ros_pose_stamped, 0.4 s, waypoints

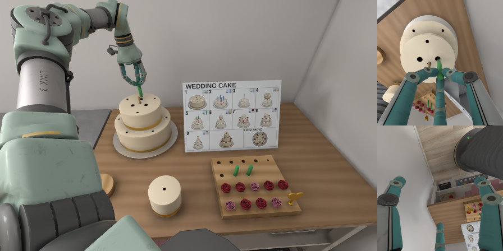R 385 -351 358, 0 0 -100, 0 100 0, 142, tips 0 -82 147, 71 41 147, -71 41 147. L 451 664 273, 10 -3 -99, 70 71 5, 8, tips 0 13 146, 10 -6 146, -10 -6 146. Base. Head 42 40. Camera 88 58 606, 57 51 -64, 67 -74 0
right_pose: {position: {x: 0.3855, y: -0.3507, z: 0.3581}, orientation: {x: -0.001, y: -1.000, z: 0.000, w: 0.000}}
right_gripper: {position: 0.1421}
right_thumb: {thumb_x: 0.0000, thumb_y: -0.0818, thumb_z: 0.1467}
right_index: {index_x: 0.0707, index_y: 0.0408, index_z: 0.1467}
right_middle: {middle_x: -0.0707, middle_y: 0.0408, middle_z: 0.1467}
left_pose: {position: {x: 0.4512, y: 0.6644, z: 0.2730}, orientation: {x: 0.381, y: 0.923, z: 0.007, w: 0.053}}
left_gripper: {position: 0.0081}
left_thumb: {thumb_x: 0.0000, thumb_y: 0.0129, thumb_z: 0.1460}
left_index: {index_x: 0.0102, index_y: -0.0057, index_z: 0.1459}
left_middle: {middle_x: -0.0102, middle_y: -0.0056, middle_z: 0.1458}
base: {forward: 0.0000, left: 0.0000, turn_left: 0.000}
head: {pan: 0.732, tilt: 0.697}

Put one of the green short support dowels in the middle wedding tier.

right_pose: {position: {x: 0.3857, y: -0.3505, z: 0.3581}, orientation: {x: -0.001, y: -1.000, z: -0.001, w: 0.000}}
left_pose: {position: {x: 0.4481, y: 0.6677, z: 0.2655}, orientation: {x: 0.381, y: 0.923, z: 0.007, w: 0.053}}
left_gripper: {position: 0.0000}
left_thumb: {thumb_x: 0.0000, thumb_y: 0.0015, thumb_z: 0.1405}
left_index: {index_x: -0.0052, index_y: 0.0028, index_z: 0.1367}
left_middle: {middle_x: 0.0037, middle_y: 0.0023, middle_z: 0.1364}
head: {pan: 0.729, tilt: 0.698}
